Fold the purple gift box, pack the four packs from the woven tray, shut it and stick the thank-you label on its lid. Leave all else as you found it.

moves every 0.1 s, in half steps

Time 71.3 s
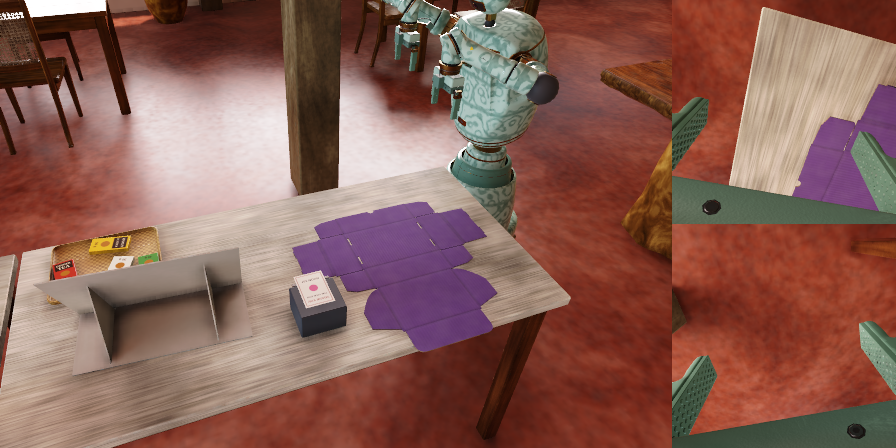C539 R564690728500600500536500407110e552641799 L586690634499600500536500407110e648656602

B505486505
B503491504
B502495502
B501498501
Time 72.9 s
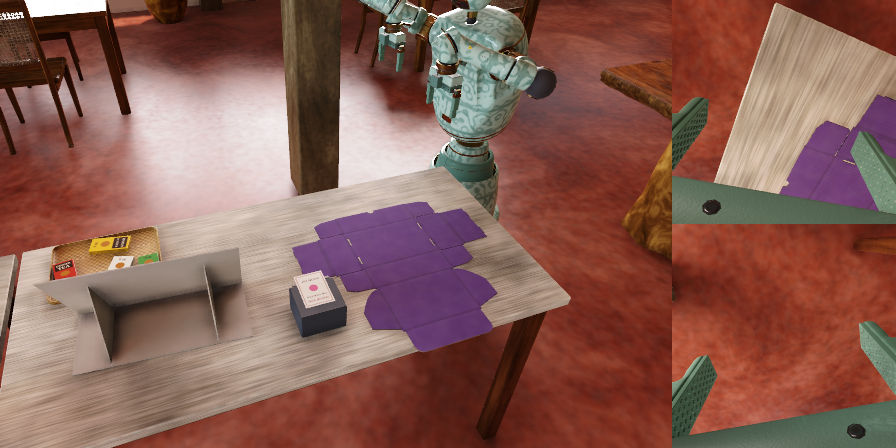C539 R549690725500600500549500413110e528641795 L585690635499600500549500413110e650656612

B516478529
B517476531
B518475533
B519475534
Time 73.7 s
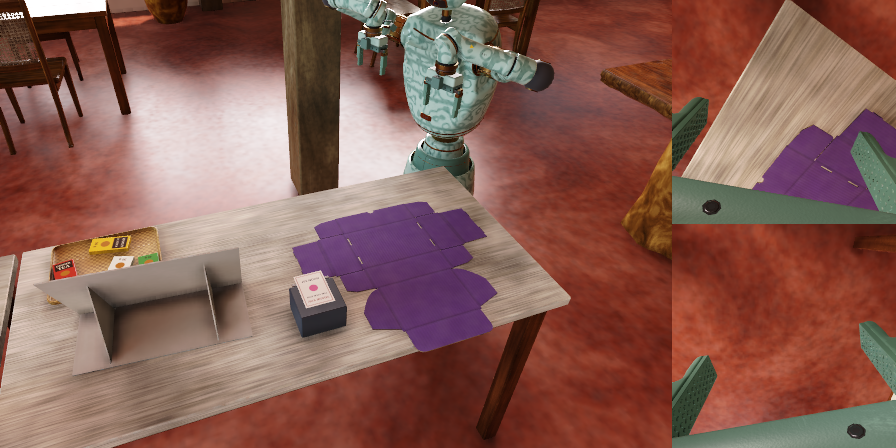C539 R530690714500600500566500425110e496641778 L584690634499600499566500425110e653656624

B524469542
B524469542
B525467544
B526466545
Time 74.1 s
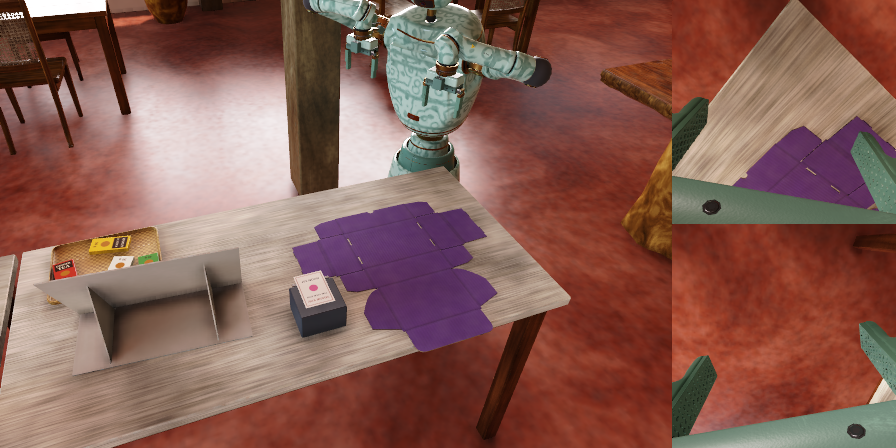C539 R520690706500600500575500434110e478641765 L584690633499600499575500434110e653656632

B526466546
B527466547
B527465548
B527464548
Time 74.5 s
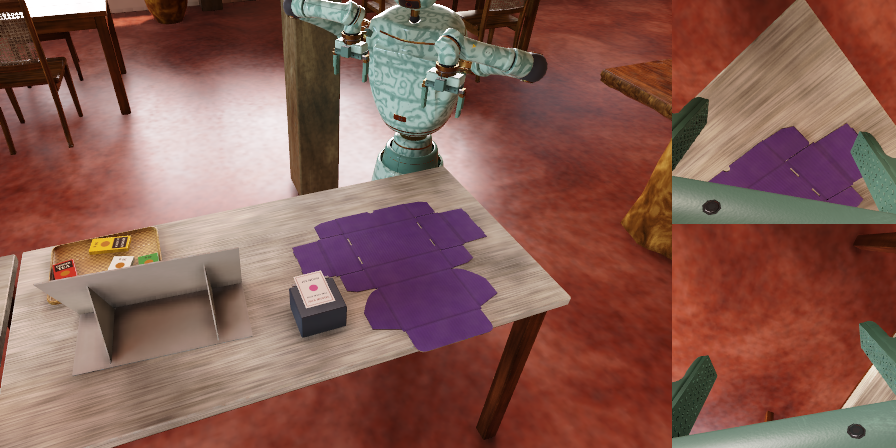C539 R511690695500600500584500446110e461641748 L584690631499600499584500445110e653656641

B527464548
B528464549
B528465548
B528464549
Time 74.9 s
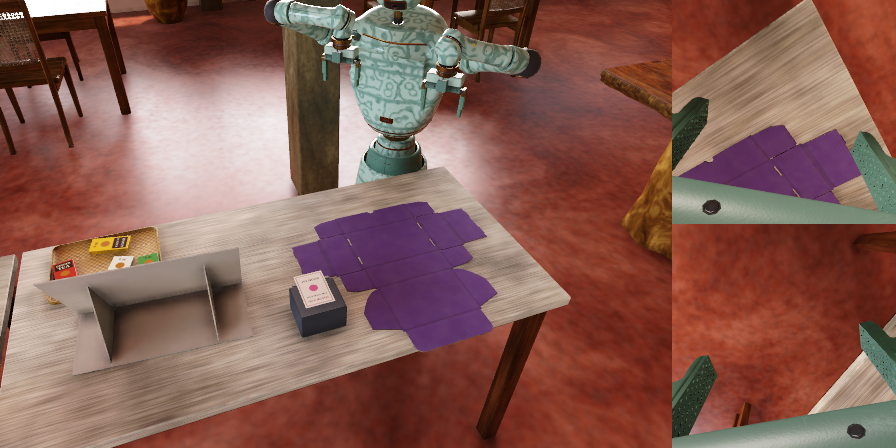C539 R502690682500600500591500458110e445641728 L584690630500600499591500458110e651656650

B528464548
B528463549
B528464548
B527465547
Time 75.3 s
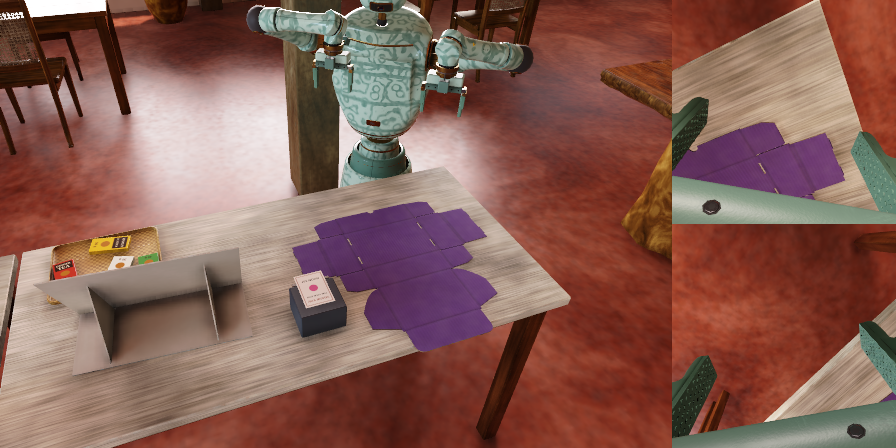C539 R496690669500600500596500472110e433641705 L584690629500600499596500472110e647656658

B527465547
B526466545
B526466546
B525468544
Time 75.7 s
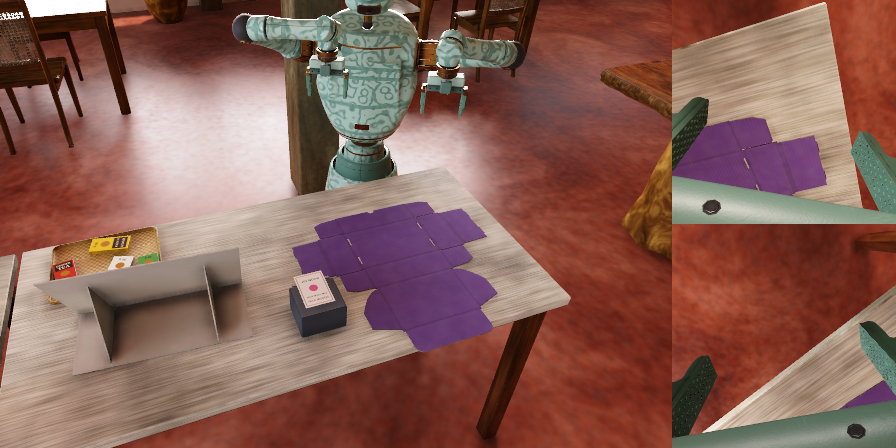C539 R491690655500600500599500486110e424641682 L584690628500600499599500485110e643656666

B525468543
B524468543
B523470540
B522471539
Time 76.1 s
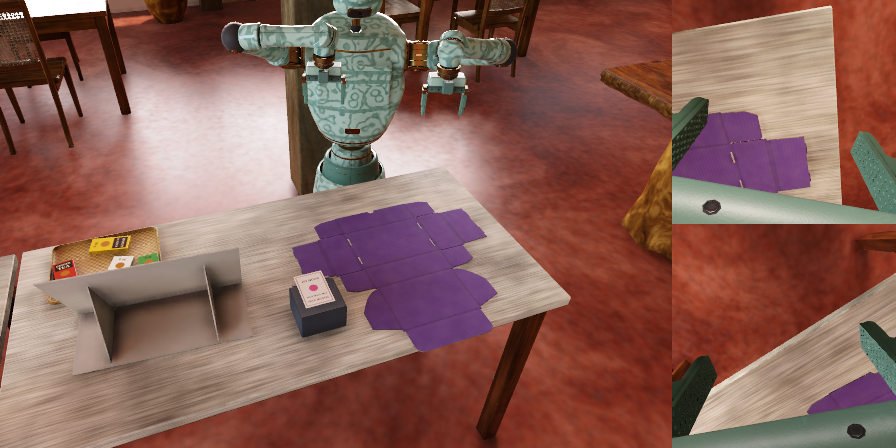C539 R489690643500600500600500498110e419641661 L585690628500600499600500498110e638656672

B522471539
B521473536
B520474535
B519475533
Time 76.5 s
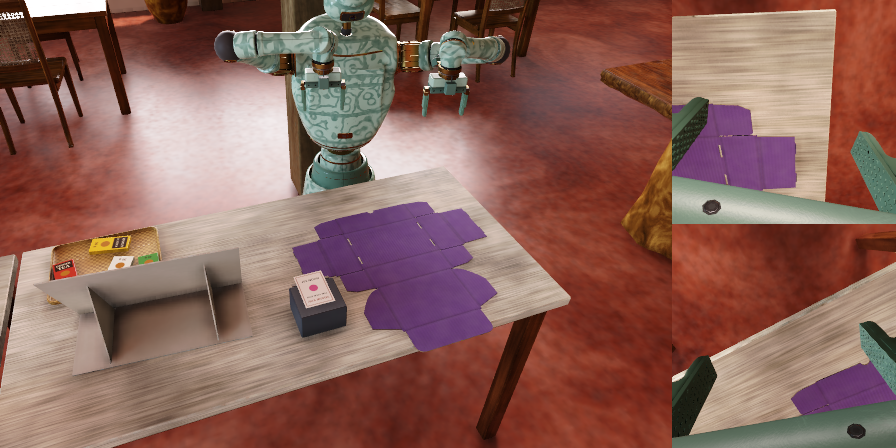C539 R489690631500600500600500509110e417641641 L585690627500600499600500509110e633656677

B517477531
B516478529
B515479528
B514481526
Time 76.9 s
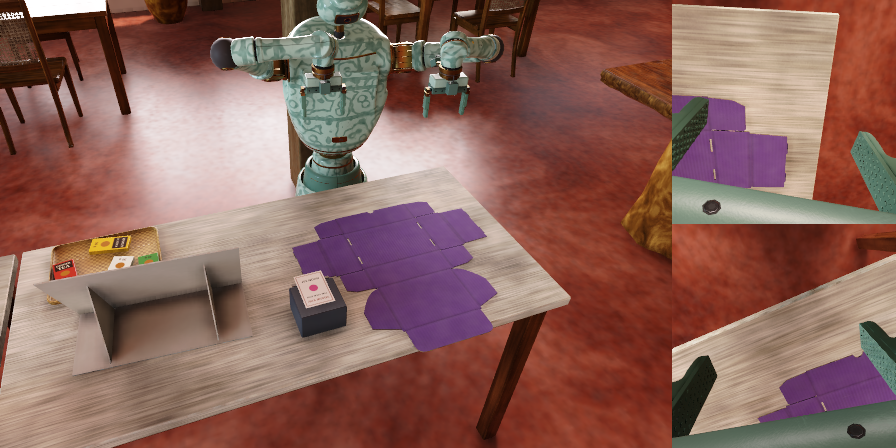C539 R489690622500600500598500518110e417641626 L586690626500600499598500518110e629656681

B513482523
B512484521
B511486519
B510487517
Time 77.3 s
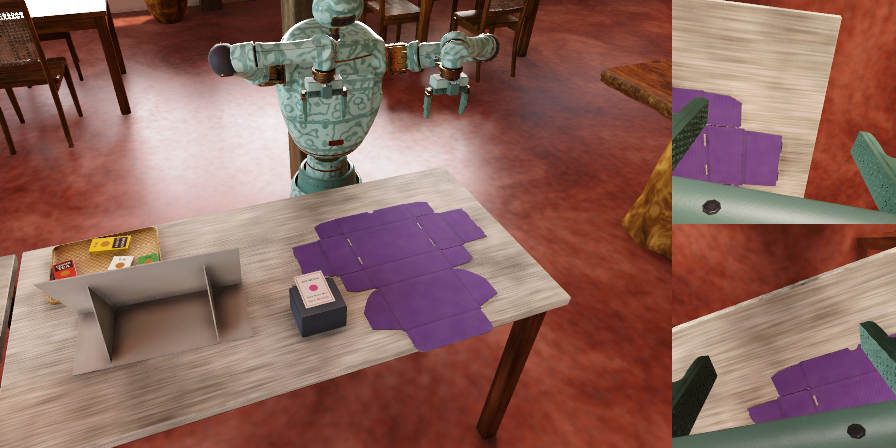C539 R490690616500600500597500524110e417641614 L586690626500600499597500524110e626656683

B508489515
B506491512
B505492510
B504494508
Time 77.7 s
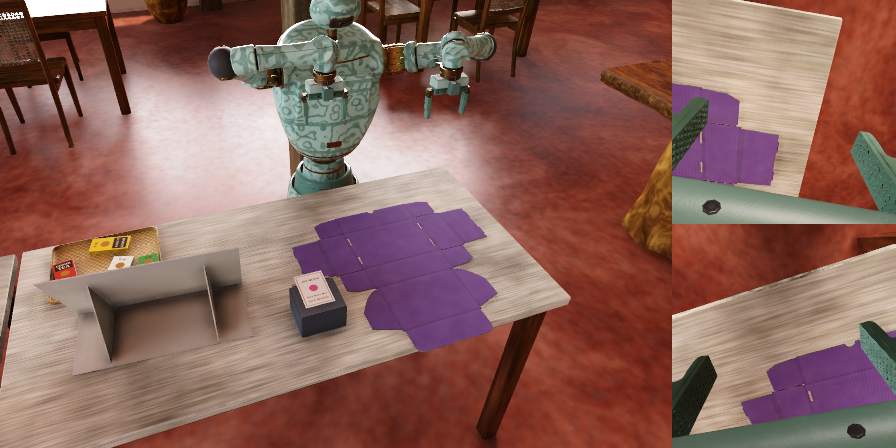C539 R490690613500600500596500527110e418641607 L586690626500600499596500527110e624656684

B503496505
hold
hold
hold
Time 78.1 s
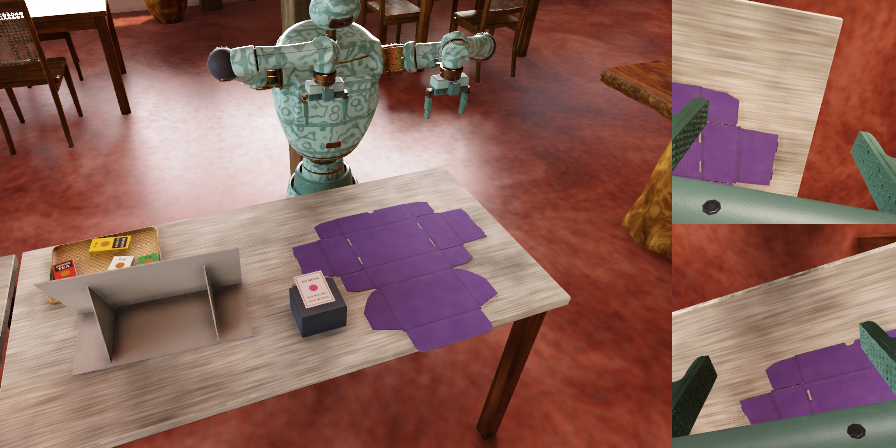C539 R491690612500600500596500528110e418641606 L586690626500600499596500528110e623656685

B501499501
B505495506
B510491511
B515487516
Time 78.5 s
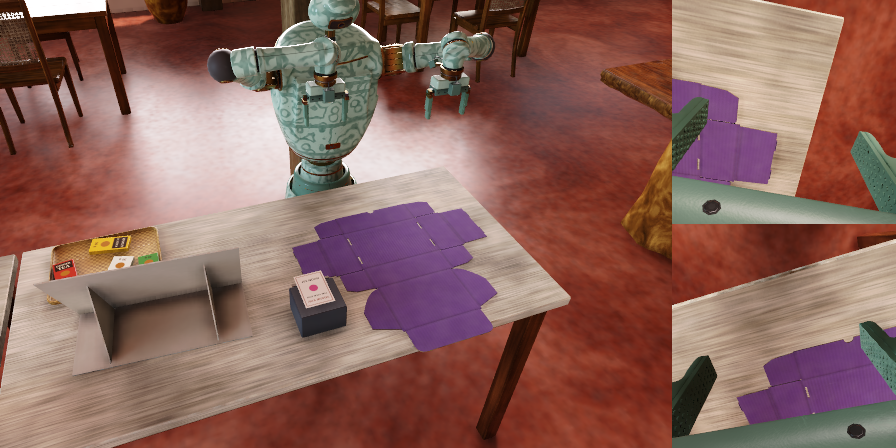C539 R491690609500600500595500530110e419641602 L587690625500600499595500530110e622656684

B518485519
B520484521
B519484521
B517485518
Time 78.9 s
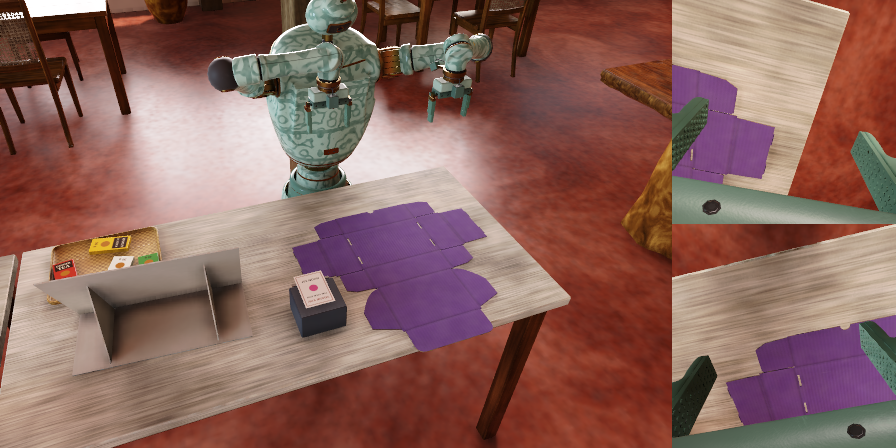C539 R494690599500600500593500536110e422641588 L588690621500600499593500536110e620656683

B513488514
B509492509
hold
hold
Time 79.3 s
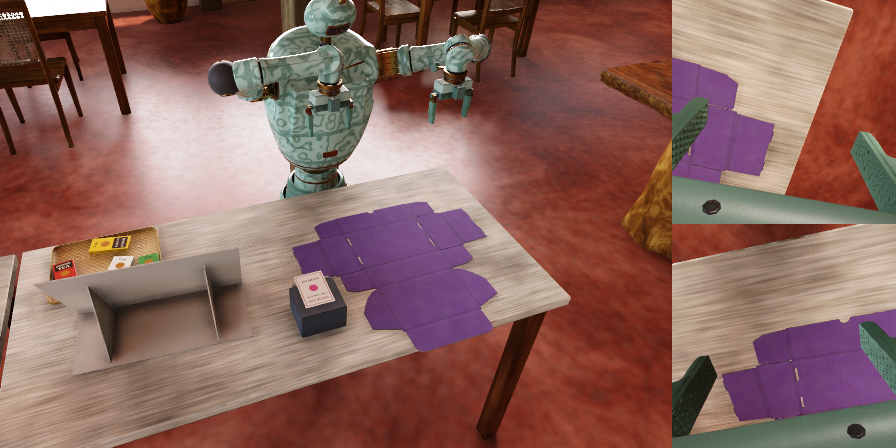C539 R494690595500600500593500538110e423641582 L588690619500600499593500538110e619656682

hold
hold
hold
hold
hold
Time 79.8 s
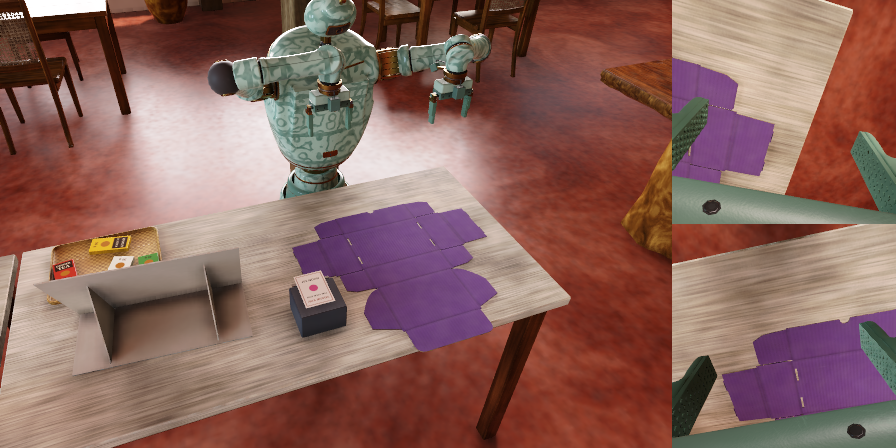C539 R494690595500600500593500538110e423641582 L588690619500600499593500538110e619656682

R499498502500500500460 L508522459494522490460
R500500500500500500460 L519544417491544479460
R499502497500500500460 L521556400491552475460
R500500500500500500476 L521554400488554476480
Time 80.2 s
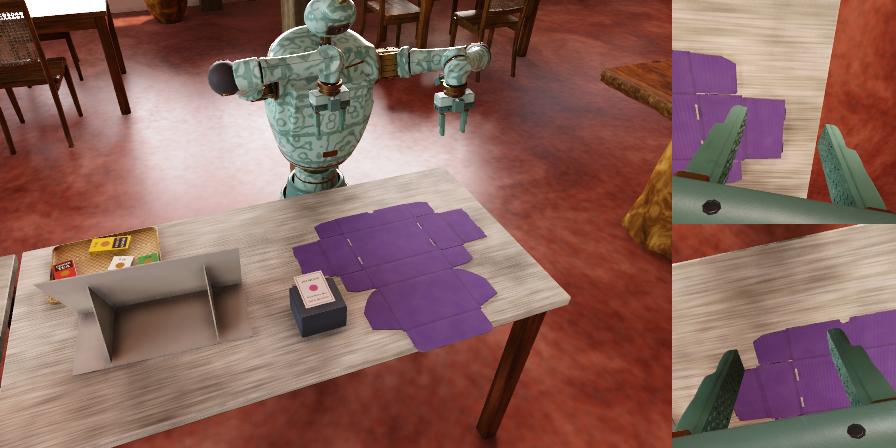C539 R494691595500600500593500538065e423642582 L591697605511599493599490513053e617662671

L520552402486554475500
L518552401486554475500
L519552397486554475500
L519552397485554474500e474582455
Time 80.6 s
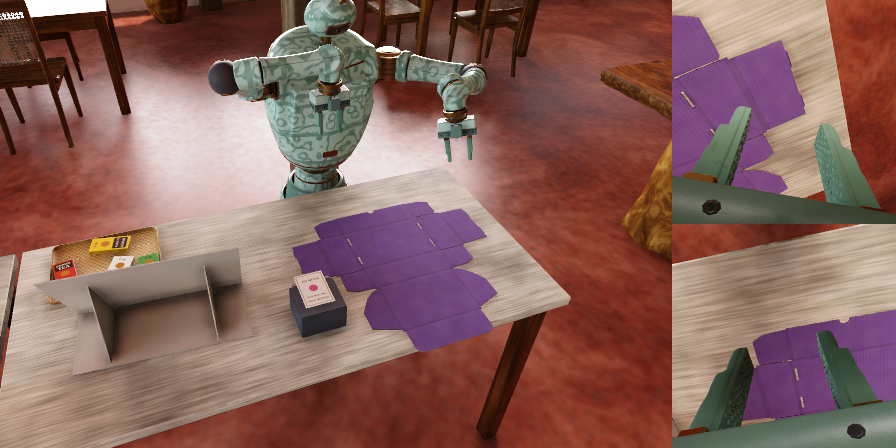C539 R494690596500600500593500538050e423641582 L596708584523595479593472476050e613675659

L518552398485554474500
L518552398485554472500
L519552397485554472500
L516552397485554474500
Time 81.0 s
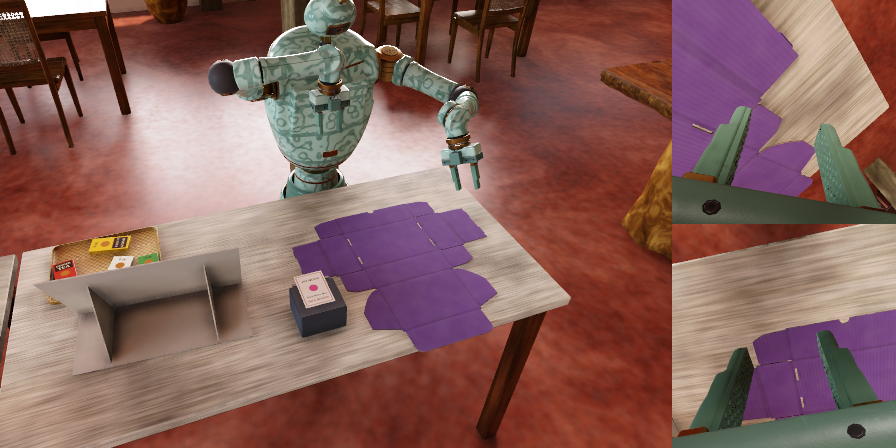C539 R494690596500600500593500538050e423641582 L599718565528588463574455449050e606690650

L515552399485554474500
L514552401485552474500
L512562409485548476500
L510566426488540480500
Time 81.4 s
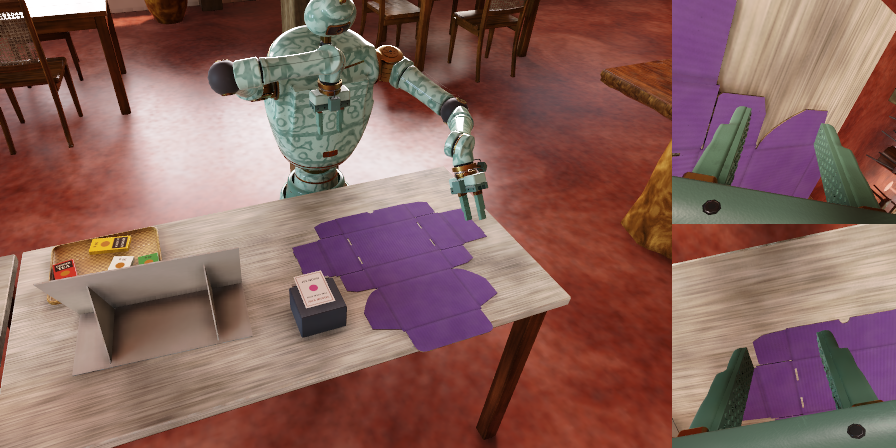C539 R494690596500600500593500538050e423641582 L603732541524579443537439430050e597697643

L506542458491524486500
L502512488
hold
hold
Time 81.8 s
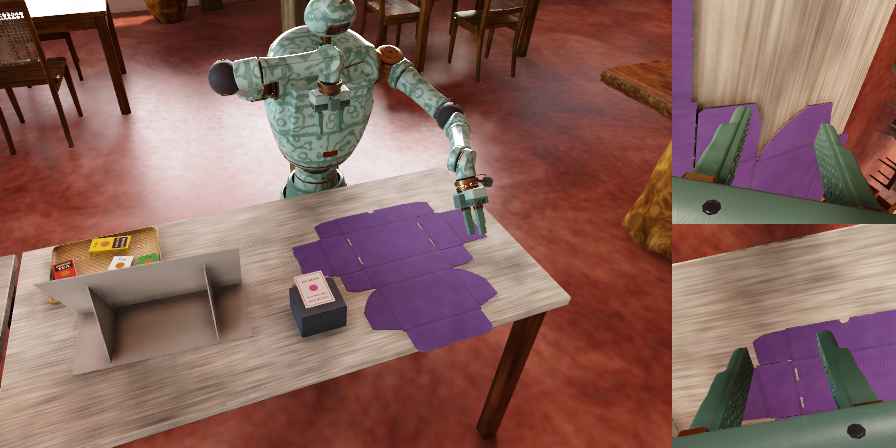C539 R494690596500600500593500538050e423641582 L603738535523575438526434429050e594699641

hold
R502500501501502498500
R510502503507506495500
R522504505514510491500
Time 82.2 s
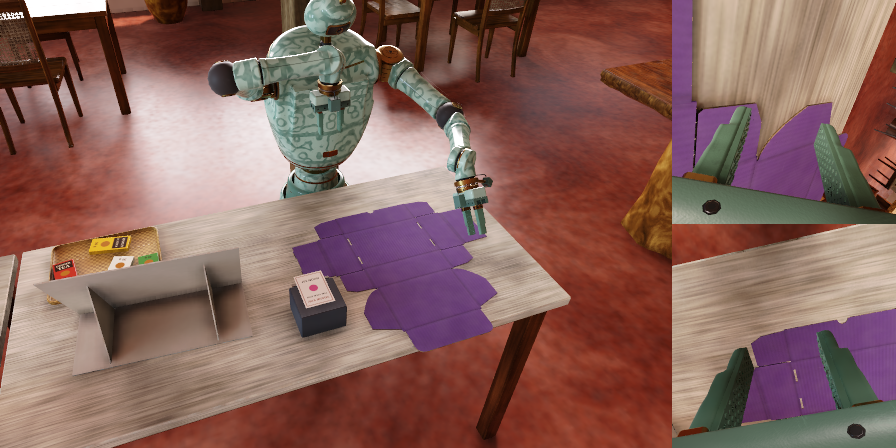C539 R495691596502600502593498536050e423643581 L603738535523575438526434429050e595699642

R535506507518516487500e507520490
R547506509525524482500e507528488
R559506509535530478500e502540483
R570502505544538473500e503550481
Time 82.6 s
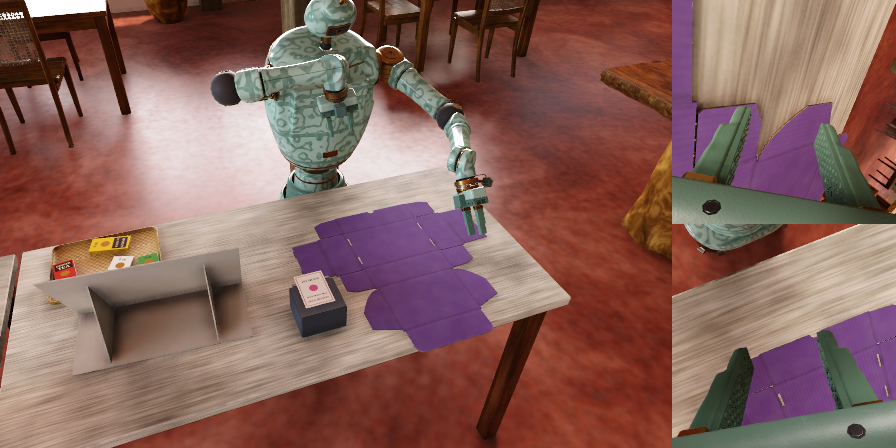C539 R505692597516597520596481518050e425649578 L603738535523575438526434429050e595700642

R580498499553548472500e504562480
R589492491562558472500e504574480
R595486475571564472500e505580482
R599480455582574473500e500586487
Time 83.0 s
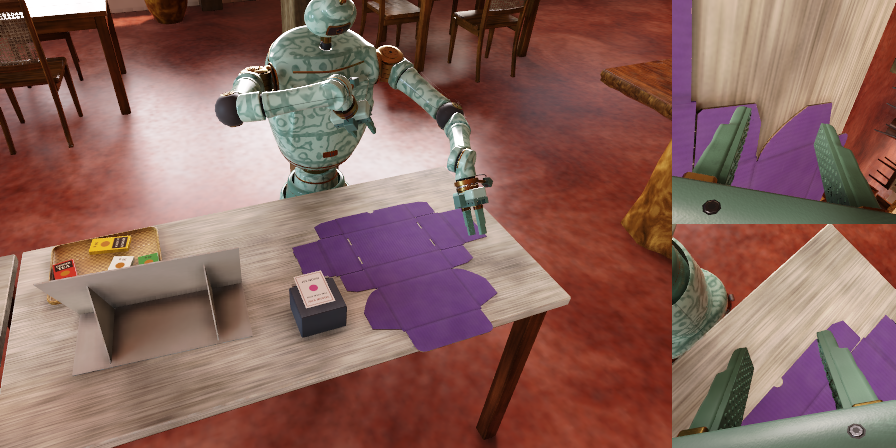C539 R524691595547575546588466466050e427663574 L604738535523575438526434429050e595699642

R593478427593580475500e498590490
R587476397599582476500e497592496
R571478370601582476500e496586503
R554478352600582474500e494576506
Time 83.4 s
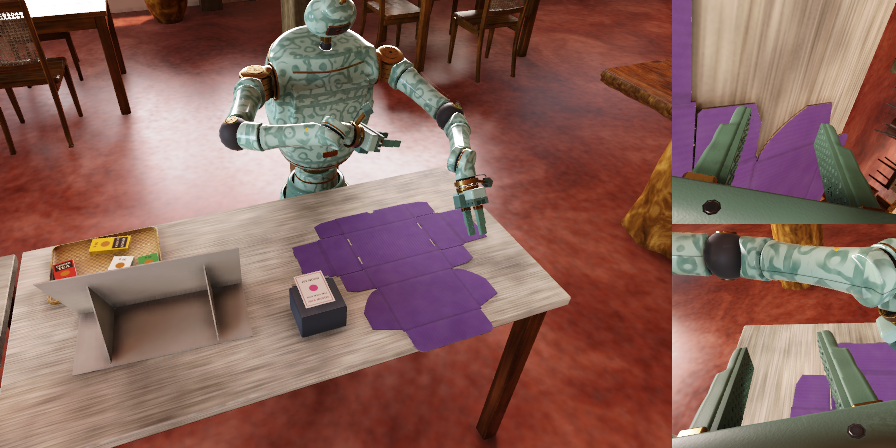C539 R542687574585530543545501411050e427681573 L603738535523575438526434429050e595699642

R534478337595580471500e494564508
R515480327589578468500e496550507
R496484328581576471500e497534505
R479494330575574474500e500524504
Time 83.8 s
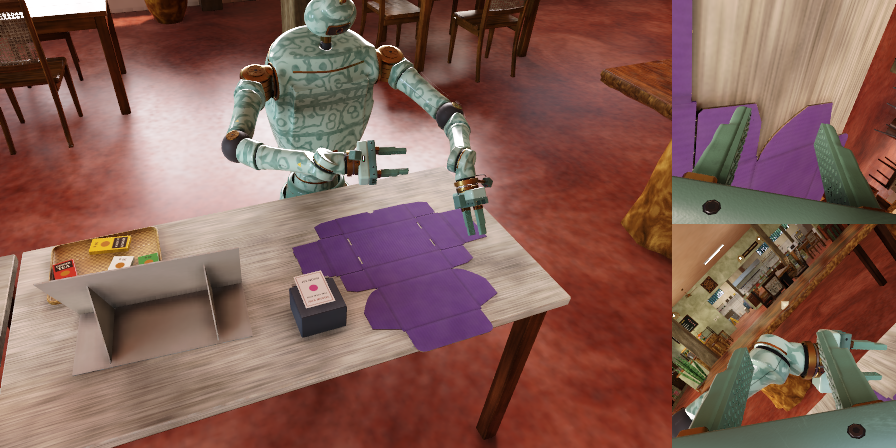C539 R546683538600495496499556417050e427691575 L603738535523575438526434429050e595699642

R464506343569572477500e504516502
R451524349567572481500e504510502
R440544366564568486500e506506501
R432568389564562495500e506504501
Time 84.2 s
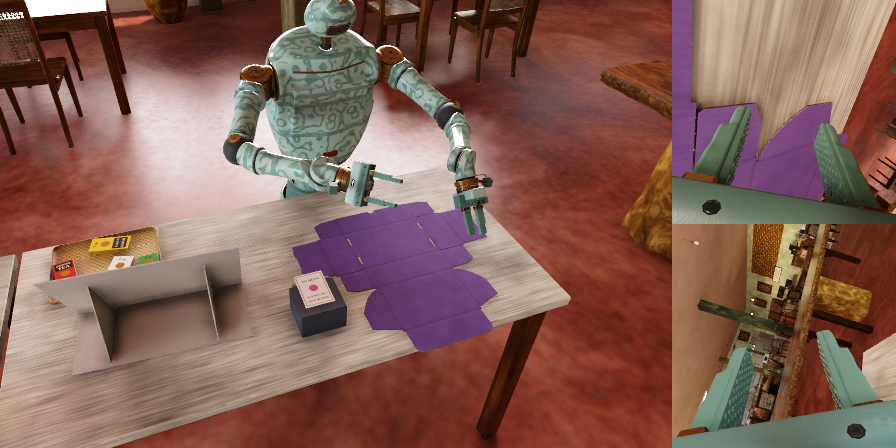C539 R536689506584497445477589460050e428693575 L603738535523575438526434429050e595699642

R429582412564560500500e506504501
R426592434562554503500e507504499
R430596456558548506500
R432596475557544508500
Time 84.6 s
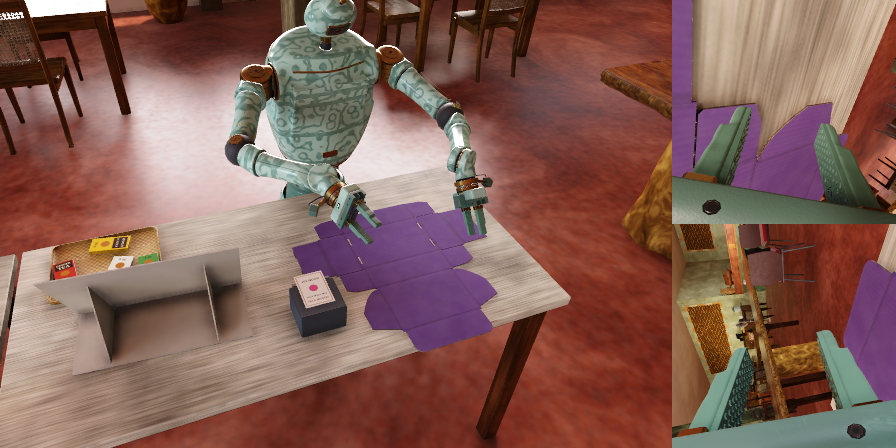C539 R520708492556528422471595514050e429694575 L603738535523575438526434429050e595699641

R438588494552538512500
R443580508548532512500
R452570518542526511500
R459560521537520511500
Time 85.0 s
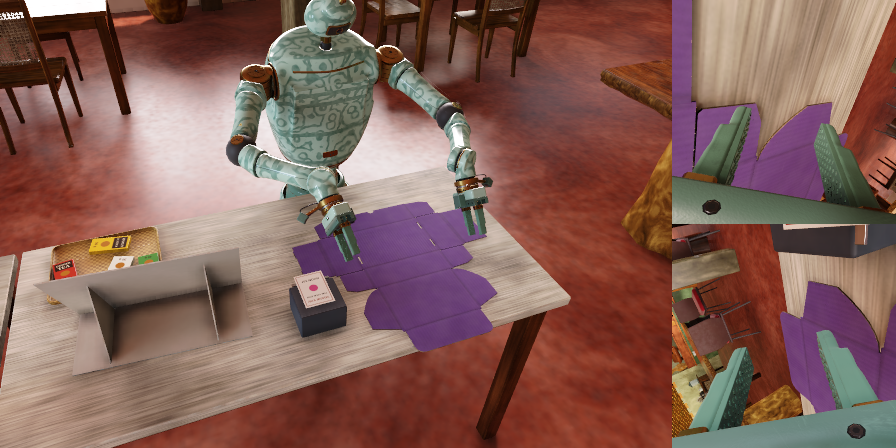C539 R508726492534559427473581552050e430694575 L603738535523575438526434429050e595699641

R467546523531516510500
R475534521525512509500
R482524517519508508500
R489516512512504507500
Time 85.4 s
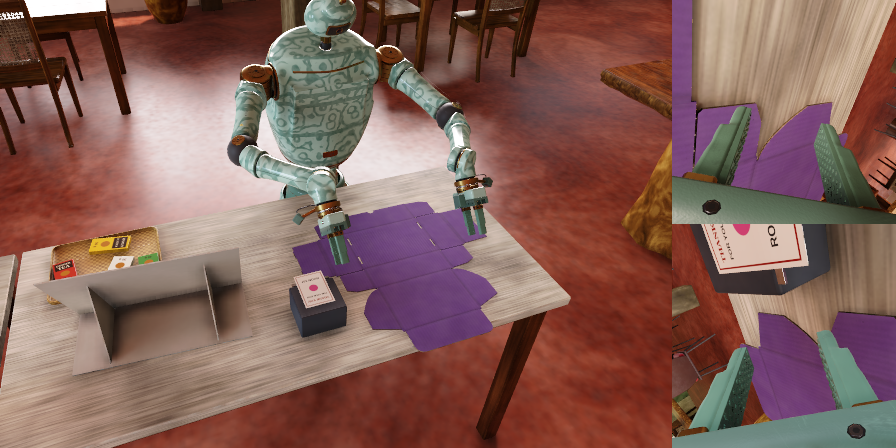C539 R502735497524573437474568569050e431694575 L603738535523575438526434429050e595699641

R494506508
hold
hold
hold
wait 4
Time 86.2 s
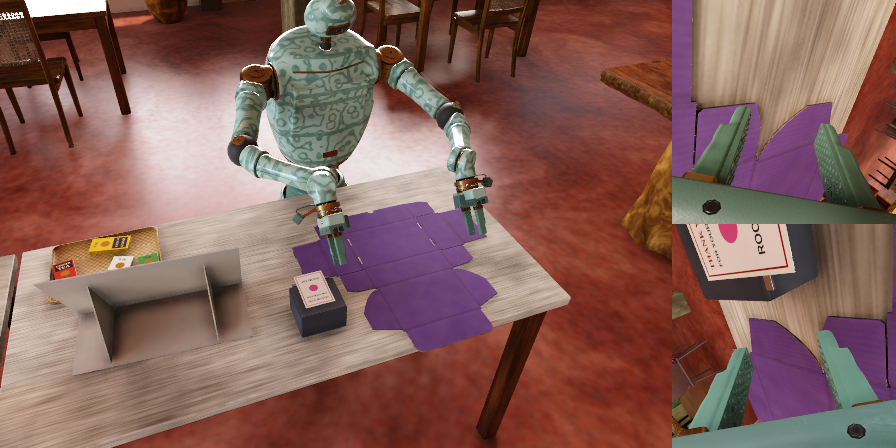C539 R502735498522575438474566571050e431694575 L603738535523575438526434429050e595699641

R497526501 L501514503
R495554502501502498500 L503530504
R495568502 L503538504
R495564502 L503536504
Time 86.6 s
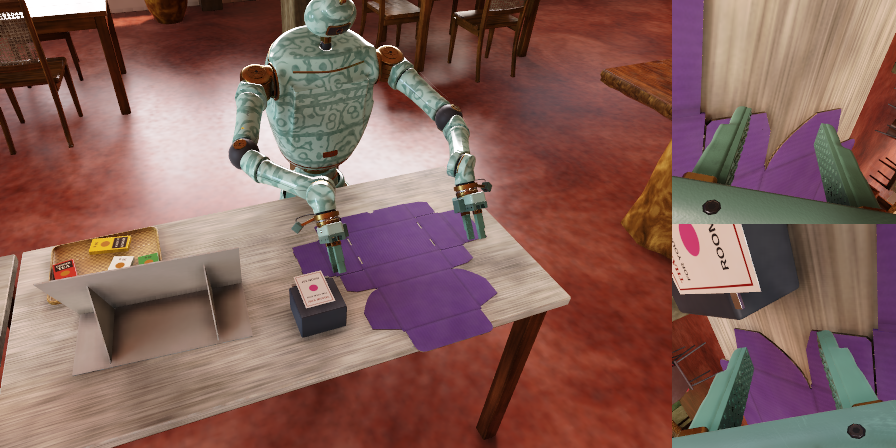C539 R501745498522576438475565571050e431698576 L604743535523575438526434429050e594702642

R496552503 L500534504
R499536502 L501528503
R502518501 L501516503
L499504502
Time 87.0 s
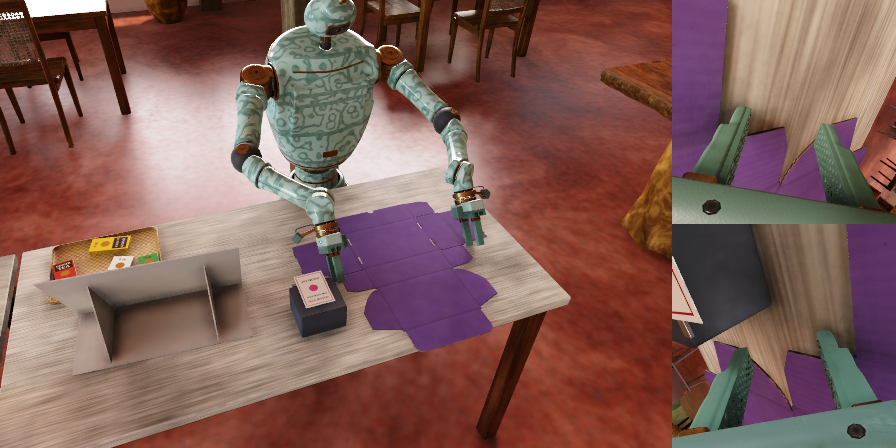C539 R500753498522575438475566571049e432702577 L604749536523575438526434429050e593704642

hold
hold
L500502500
L500506500
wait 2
R502502510 L496502503
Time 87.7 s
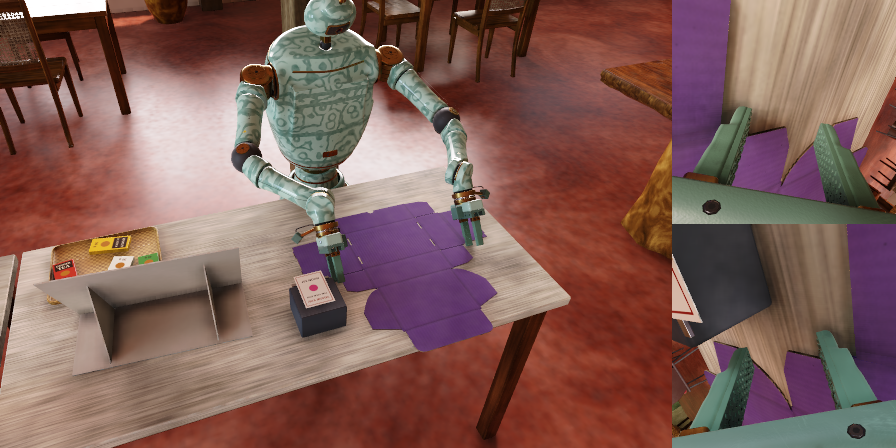C539 R500753498522575438475566571049e432702577 L604750536523575438526434429049e593704642

R501498519 L490500506502500501500
R501498528504500500500 L484500517504500502500e511496508
R497500532508500502500 L482500525507500504500
R489502537512500504500 L481502535511500506500
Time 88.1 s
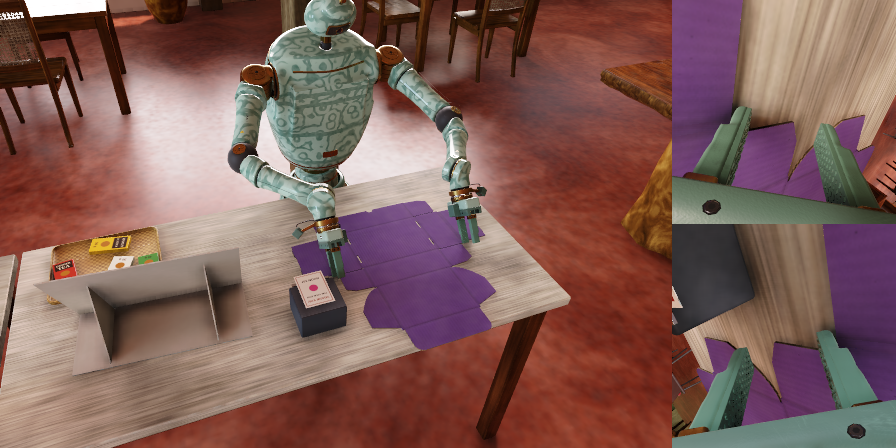C539 R500752504521578441474563573049e430702577 L601749540522578441527437427050e595704644

R483506545517500507500 L481506544515500506500
R479508557523500508500 L478508559521500507500
R476512567527500510500e473490499 L478510567527500510500
R474514575527498510500e473488499 L475512573528500511500
